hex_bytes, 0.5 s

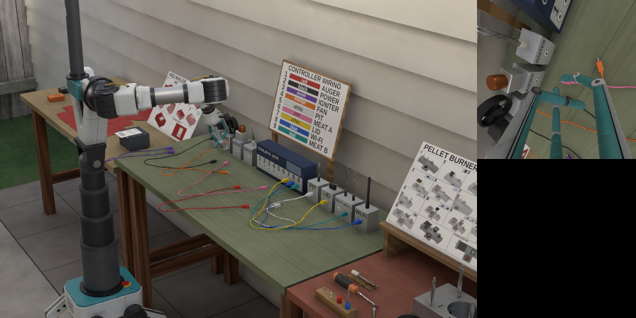R -53 1241 3007, 38 91 19, -81 42 -40, 46, tips 0 53 154, 15 8 200, -16 8 199. Base. Camera 1330, 0 40 92, 100 0 0

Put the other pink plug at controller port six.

DF183D7F97FE89F932BC6800800800800800800800800800800800800
